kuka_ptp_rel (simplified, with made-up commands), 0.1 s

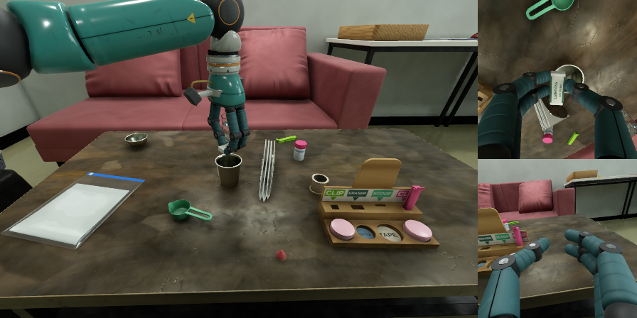R joints 2 42 -8 101 46 29 81, 451 -370 96, 99 16 -1, 16 -99 -3, 20, tips 0 -20 146, 12 18 147, -12 18 146. L joints 81 44 -43 91 -120 99 107, 556 142 131, 0 0 -100, 59 80 0, 17, tips 0 18 145, 12 -17 146, -12 -17 146. Torso joints 278. Base. Head 14 32. Camera 172 21 340, 83 20 -52, 24 -97 0

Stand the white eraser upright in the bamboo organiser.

R: PTP_REL {A1 -0.10, A2 0.06, A3 -0.01, A4 0.02, A5 -0.02, A6 0.17, A7 0.08}
R: GRIP(20.1)
L: PTP_REL {A1 -0.01, A2 0.04, A3 0.01, A4 0.29, A5 -0.02, A6 0.12, A7 0.21}
L: GRIP(2.8)
SET_base({forward -7.3, left -15.6, turn_left -0.02})
